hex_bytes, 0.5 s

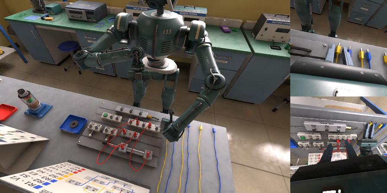R -27 539 518, 3 88 -47, 100 0 7, 40. L 166 692 435, 21 65 73, 96 1 -29, 23. Base. Camera 710, 1 74 67, 100 -1 0

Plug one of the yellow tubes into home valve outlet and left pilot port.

800800800800800800A1E7F77FF80A800800800FA9800800800
